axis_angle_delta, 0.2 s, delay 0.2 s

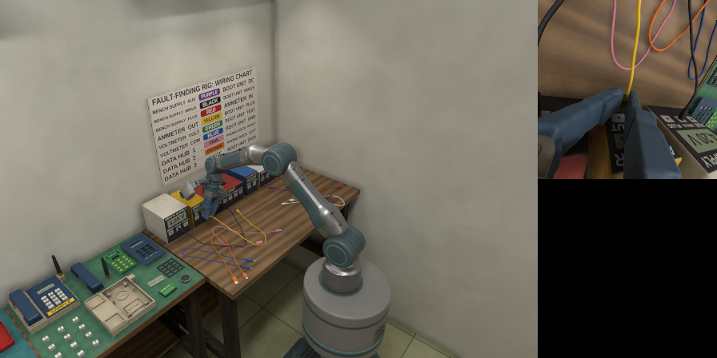R 683 109 50, 0 33 -94, 1 94 33, 9. Base. Camera -455 1008 1087, 56 -66 -51, -77 -64 -1

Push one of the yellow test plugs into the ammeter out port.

position: 0.4 0.1 -0.1; rotation: -0.04 -0.98 -0.18 0.5; gripper: 0.5
base: 0.0 0.0 0.0
